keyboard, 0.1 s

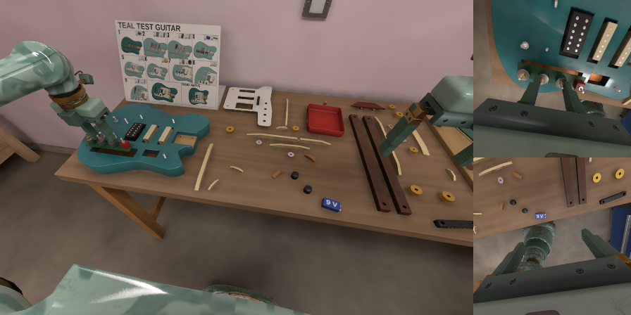R 317 241 199, 0 100 0, 98 0 -17, 110. L -397 393 389, 0 100 0, 99 0 -16, 43. Base. Head 10 52. Camera 1361, 0 79 62, 100 0 0

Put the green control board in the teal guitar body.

L> d1 f2 x10
